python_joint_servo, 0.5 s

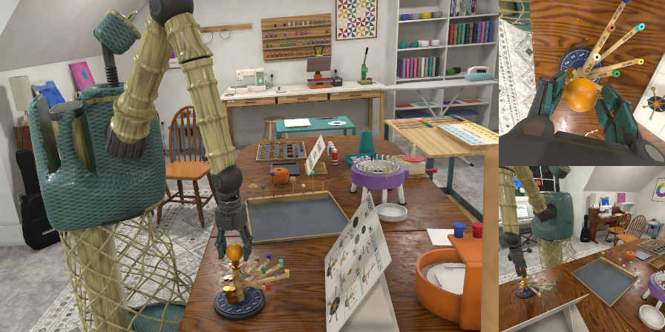R joints 159 28 -51 132 3 -13 -119, 334 -614 945, 1 0 -100, 86 -50 0, 62. Torso joints 678. Base. Camera 132 -1646 1560, 24 92 -32, 96 -27 -8
arm.servo_j([2.769, 0.492, -0.888, 2.304, 0.056, -0.229, -2.079])
arm.gripper.move(0.062)
torso.move(0.678)
base.move(0.000, 0.000, 0.000)

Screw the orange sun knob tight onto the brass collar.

arm.servo_j([2.869, 0.563, -0.877, 2.307, -0.489, -0.246, -2.672])
